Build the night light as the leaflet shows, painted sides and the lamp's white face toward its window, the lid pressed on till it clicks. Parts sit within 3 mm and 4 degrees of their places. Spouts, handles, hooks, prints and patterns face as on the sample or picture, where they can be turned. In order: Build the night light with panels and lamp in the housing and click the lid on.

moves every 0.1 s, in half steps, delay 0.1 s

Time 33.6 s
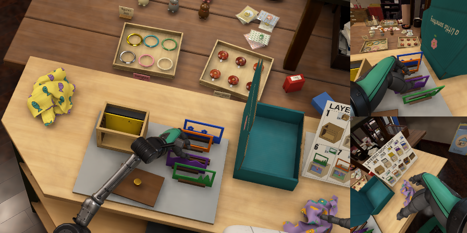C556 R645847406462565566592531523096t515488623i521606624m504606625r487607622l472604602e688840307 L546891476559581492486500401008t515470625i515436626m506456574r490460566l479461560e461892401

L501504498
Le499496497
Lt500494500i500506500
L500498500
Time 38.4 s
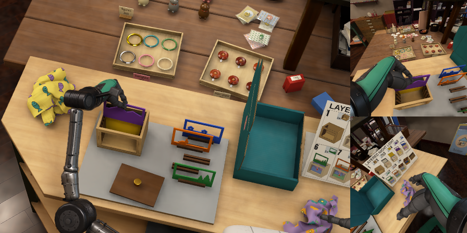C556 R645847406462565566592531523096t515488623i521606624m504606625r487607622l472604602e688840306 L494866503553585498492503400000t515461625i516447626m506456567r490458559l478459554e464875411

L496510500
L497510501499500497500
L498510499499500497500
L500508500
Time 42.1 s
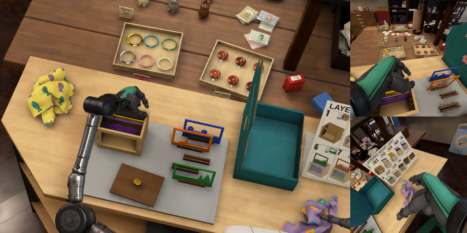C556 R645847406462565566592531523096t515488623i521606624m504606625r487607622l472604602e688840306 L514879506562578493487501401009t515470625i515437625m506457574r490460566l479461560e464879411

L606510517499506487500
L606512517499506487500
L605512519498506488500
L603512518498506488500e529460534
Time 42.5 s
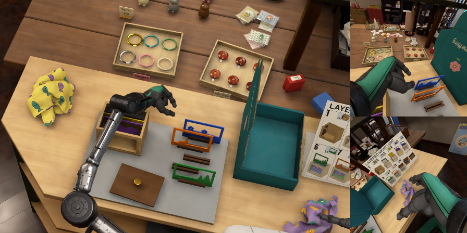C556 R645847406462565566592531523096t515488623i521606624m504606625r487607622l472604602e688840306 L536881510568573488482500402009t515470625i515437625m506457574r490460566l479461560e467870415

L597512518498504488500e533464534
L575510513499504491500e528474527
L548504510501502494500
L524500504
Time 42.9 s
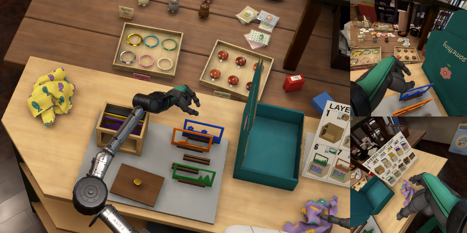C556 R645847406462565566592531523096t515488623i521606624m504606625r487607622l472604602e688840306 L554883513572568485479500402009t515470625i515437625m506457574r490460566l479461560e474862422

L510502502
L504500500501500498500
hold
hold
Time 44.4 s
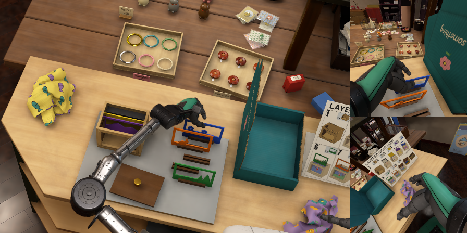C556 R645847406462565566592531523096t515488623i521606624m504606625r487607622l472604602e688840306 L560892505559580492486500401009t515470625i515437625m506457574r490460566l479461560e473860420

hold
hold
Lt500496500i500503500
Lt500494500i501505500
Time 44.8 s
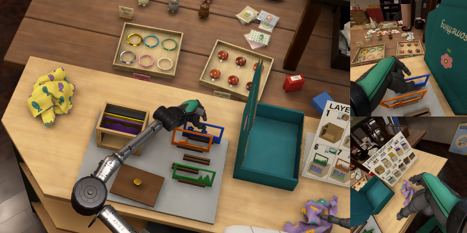C556 R645847406462565566592531523096t515488623i521606624m504606625r487607622l472604602e688840306 L560893505557582492486500401009t515470625i515437625m506457574r490460566l479461560e473860420

Lt500494500
Lt500494500i501505500
Lt500495500i500505500
Lt500495500i500505500
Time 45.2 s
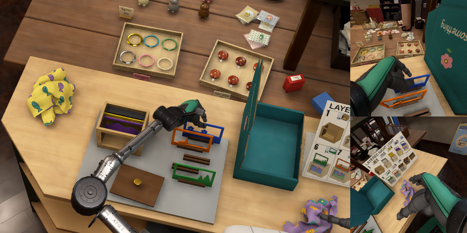C556 R645847406462565566592531523096t515488623i521606624m504606625r487607622l472604602e688840306 L560893505557582492486500401000t515463625i516442626m506457574r490460566l479461560e473860420

Lt500494500i501505500
Lt500497499i500503499
Lt500494497i501507497m500500498r500500498l500500498
Lm500500497r500500497l501500497
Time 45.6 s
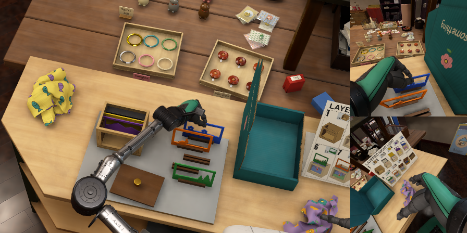C556 R645847406462565566592531523096t515488623i521606624m504606625r487607622l472604602e688840306 L560893505557582492486500401000t515460625i516445626m506457574r490460566l479461560e473860420

L501498498t500493498i501507498m500500497
L501482498m500500497r500500497l501500497
L498462499t501493498m500500497r500500497
L496440500
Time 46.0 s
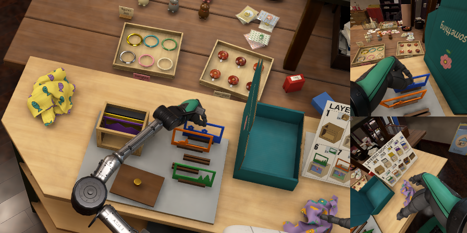C556 R645847406462565566592531523096t515488623i521606624m504606625r487607622l472604602e688840306 L560891505557582492486500401000t515460625i516446626m506457570r490460563l479461556e473859420

L491428501m500500497r500499498l500499498
L487412501
L480400502
L473396502m500499499r500499499l500499499
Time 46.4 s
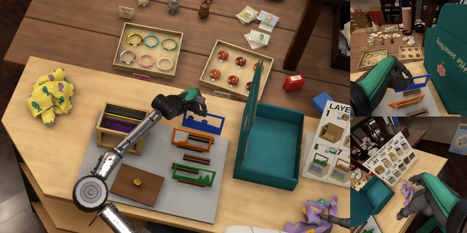C556 R645847406462565566592531523096t515488623i521606624m504606625r487607622l472604602e688840306 L558875505557582492486500401000t515460624i516446626m506457567r490459560l479460554e474855420

L461404501
L436432497499500502500
L412464493
L396492488498500504500
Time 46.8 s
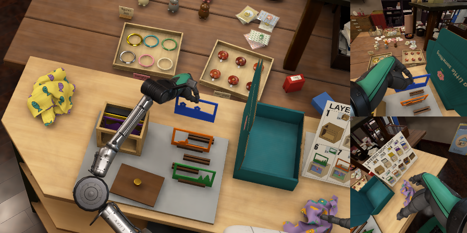C556 R645847406462565566592531523096t515488623i521606624m504606625r487607622l472604602e688840306 L548858505556582492486500401000t515460624i516446626m506456566r490459559l479459553e475851419

L392504488
L393508487500500504500
L393508487
L393506487500500504500
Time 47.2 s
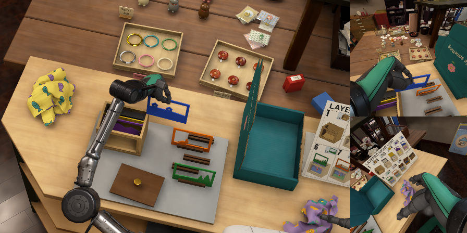C556 R645847406462565566592531523096t515488623i521606624m504606625r487607622l472604602e688840306 L525859503555583493487500401000t515460624i516446626m506456566r490459559l479459553e469860414

L394508487
L396508488500500504500
L403508489
L426504490
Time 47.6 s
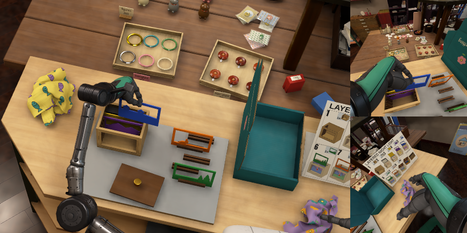C556 R645847406462565566592531523096t515488623i521606624m504606625r487607622l472604602e688840306 L503860501553584494487501401000t515460624i516446626m506456566r490459559l479459553e465869412

L453502493498502504500
L475500498
L489500500501500503500
hold
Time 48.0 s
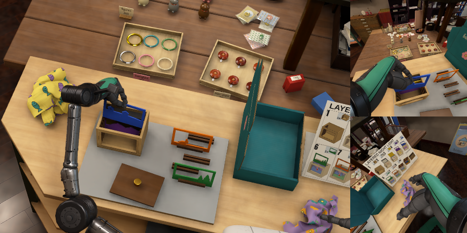C556 R645847406462565566592531523096t515488623i521606624m504606625r487607622l472604602e688840306 L494860499552585493486500401000t515460624i516446626m506456566r490459559l479459553e465870412

hold
L500498500
hold
hold
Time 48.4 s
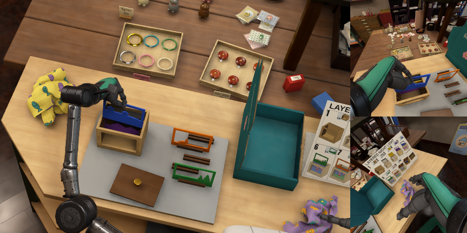C556 R645847406462565566592531523096t515488623i521606624m504606625r487607622l472604602e688840306 L494860500552585493486501401000t515460624i516446626m506456566r490459559l479459553e465871412

L498500499
L496504498504496500500
L494508499510492498500
L496510500510492498500
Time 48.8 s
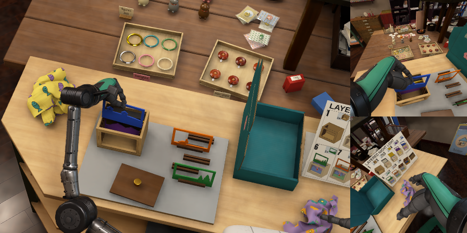C556 R645847406462565566592531523096t515488623i521606624m504606625r487607622l472604602e688840306 L493861500552585496488503401000t515460624i516446626m506456566r490459559l479459553e465872412

L498508499
L503506497
L507508499
L507508499
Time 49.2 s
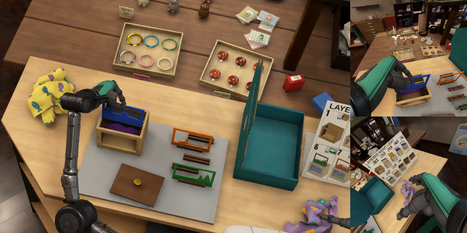C556 R645847406462565566592531523096t515488623i521606624m504606625r487607622l472604602e688840306 L494863500553585501491506401000t515460624i516446626m506456566r490459559l479459553e464879411

L503508499
L496508500499500497500
L493510501498500495500
L493510501498502495500
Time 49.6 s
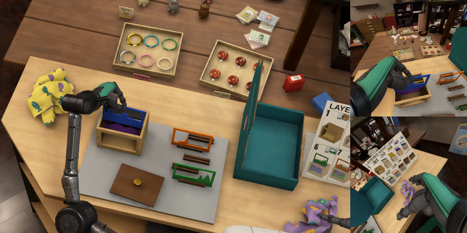C556 R645847406462565566592531523096t515488623i521606624m504606625r487607622l472604602e688840306 L494865500554584500491506401000t515460624i516446626m506456566r490459559l479459553e464880411

L493510501498502495500
L494510499500500496500
L496510500
L498510499501500498500
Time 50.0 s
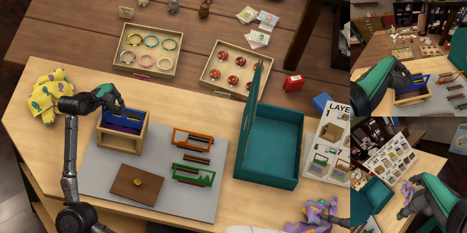C556 R645847406462565566592531523096t515488623i521606624m504606625r487607622l472604602e688840306 L492867500557582499491505401000t515460624i516446626m506456566r490459559l479459553e465882411

L500512500499500497500
L500508500
hold
hold
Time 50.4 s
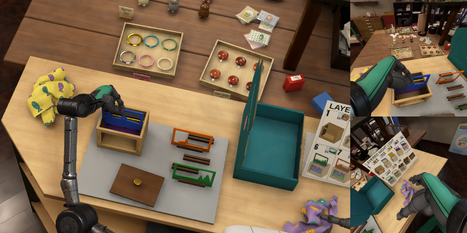C556 R645847406462565566592531523096t515488623i521606624m504606625r487607622l472604602e688840306 L492869500558582499491505401000t515460624i516446626m506456566r490459559l479459553e465884411

L500512500
L500528500e499520493
L500544500e499534487
L501552498t502494499i501507498r500500499
L501556498
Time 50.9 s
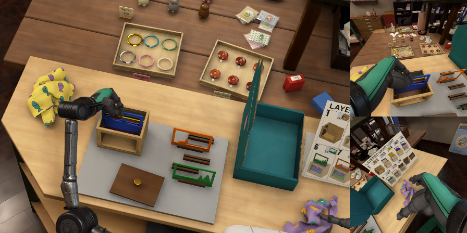C556 R645847406462565566592531523096t515488623i521606624m504606625r487607622l472604602e688840306 L492874500558582499491505401000t515460624i516446626m506456566r490459559l479459553e465887410

L501554498502500501500
L500546500
L500534500t501495498i501505498
L500518500t500498499i500502499
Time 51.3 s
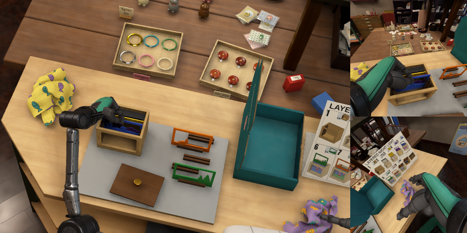C556 R645847406462565566592531523096t515488623i521606624m504606625r487607622l472604602e688840306 L492885500557582500491506401000t516460625i516447626m506456566r490459559l479459553e466896407

L501506498t500501500i500499500
Lt500501500i500499500
Lt500502500i500498500
L500498500t500503500i499498500
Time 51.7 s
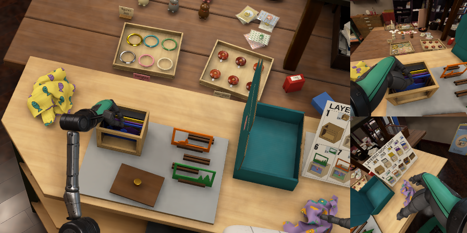C556 R645847406462565566592531523096t515488623i521606624m504606625r487607622l472604602e688840306 L492888500557582500491506401000t515462625i516445626m506456566r490459559l479459553e466898407

Lt500505500i499494500m500500501r500500501l500500501
Lt500505500m500501503r500501504
Lm500501504l500501502
Lt500501499m500501504r500501504
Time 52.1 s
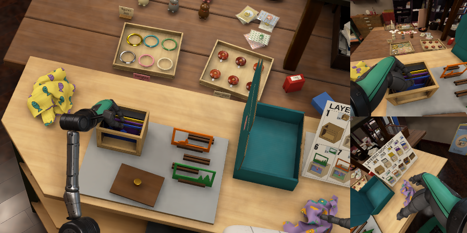C556 R645847406462565566592531523096t515488623i521606624m504606625r487607622l472604602e688840306 L492887500557582500491506401002t515466625i516442625m506456567r490459560l478459554e466898407

Li499496500m500501504r500500503l500500502
Ll500500502
L500498500i500496500m500500502r500500502
L500482500m500499502l500500502
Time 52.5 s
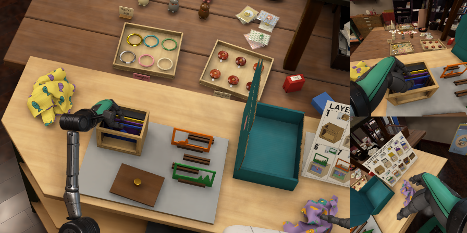C556 R645847406462565566592531523096t515488623i521606624m504606625r487607622l472604602e688840306 L492887500557582500491506401004t515467624i516440625m507457573r490460565l478460557e466898407

L503464499t500503500i500496500
L517454492499500497500i499498500l501501502
L534456482497502497500
L558474471498504495500
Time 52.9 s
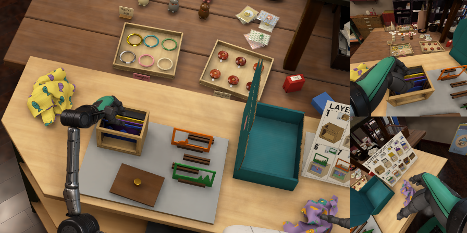C556 R645847406462565566592531523096t515488623i521606624m504606625r487607622l472604602e688840306 L495881499558581499491505401008t515469624i515436625m507456575r490460566l479460559e465895408

L579496462498506490500
L589510455497506488500
L591510454496506489500e506534487
L591510454496508489500e504526486
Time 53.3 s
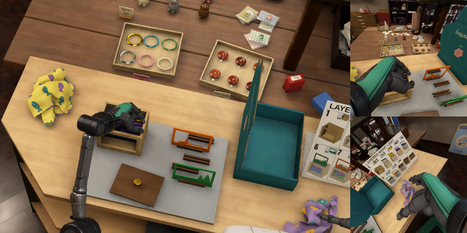C556 R645847406462565566592531523096t515488623i521606624m504606625r487607622l472604602e688840306 L511879490563578495488504401009t515470624i515436625m507456575r490460566l479461559e466899407

L591510454494508489500
L591510454495508487500
L591510456496506489500
L588510457496506489500
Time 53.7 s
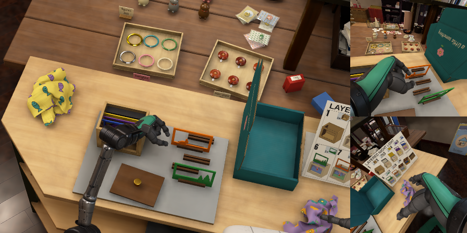C556 R645847406462565566592531523096t515488623i521606624m504606625r487607622l472604602e688840306 L531881480568572489483502402009t515470624i515436625m507456575r490460566l479461559e467905405

L583508459496506489500
L562508468497506492500
L539504480498504495500
L519502491
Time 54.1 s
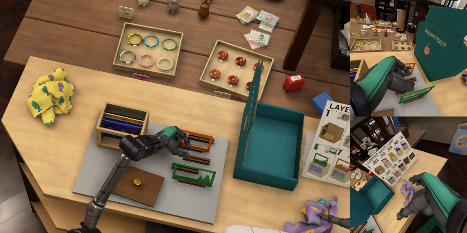C556 R645847406462565566592531523096t515488623i521606624m504606625r487607622l472604602e688840306 L546883473572568485479501402009t515470624i515436625m507456575r490460566l479461559e469908404

L508500497
L503500499
hold
hold
hold
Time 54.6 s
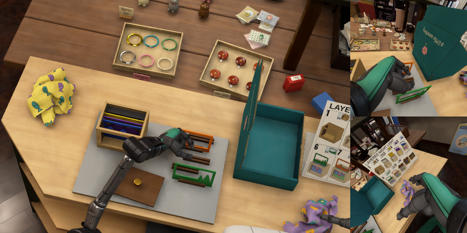C556 R645847406462565566592531523096t515488623i521606624m504606625r487607622l472604602e688840306 L548883472572567484478500402009t515470624i515436625m507456575r490460566l479461559e469908404

hold
L504504486502498505500
L508510475503494512500
L513516464503492519500
L514520462503492523500
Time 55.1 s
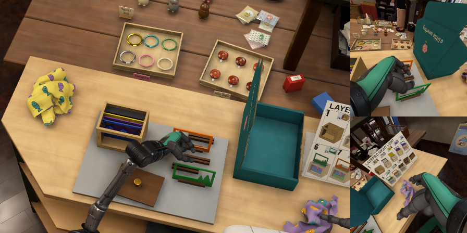C556 R645847406462565566592531523096t515488623i521606624m504606625r487607622l472604602e688840306 L549885469569571487481501402009t515470624i515436625m507456575r490460566l479461559e469908403

L514526471502494520500
L513526484502496516500
L509526493500498511500
L508522497501498509500
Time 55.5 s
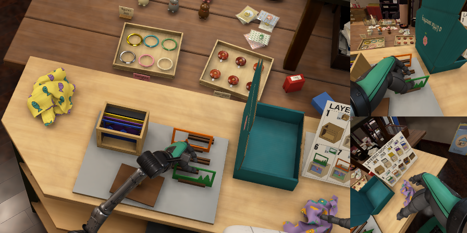C556 R645847406462565566592531523096t515488623i521606624m504606625r487607622l472604602e688840306 L551891464559580491485500401009t515470624i515436625m507456575r490460566l479461559e467907402

L505514498
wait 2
Lt500498500i500502500
Lt500496500i500504500
hold
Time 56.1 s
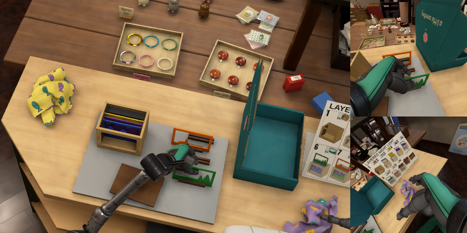C556 R645847406462565566592531523096t515488623i521606624m504606625r487607622l472604602e688840306 L552893463557582492486500401008t515469624i515437625m507456575r490460566l479461559e467907402

Lt500496500i501504500
Lt500497500i501504500
Lt500497500i501504500
Lt500497500i500504500
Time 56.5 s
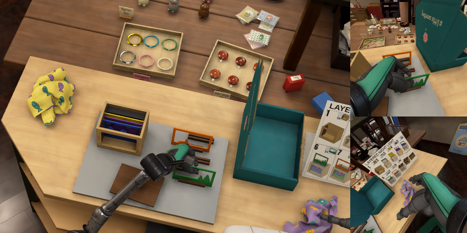C556 R645847406462565566592531523096t515488623i521606624m504606625r487607622l472604602e688840306 L552893463557582492486500401001t515465624i516441625m507456575r490460566l479461559e467907402

Lt500497500i500504500
Lt500497500i500504500
Lt500497500i501504500
Lt500499500
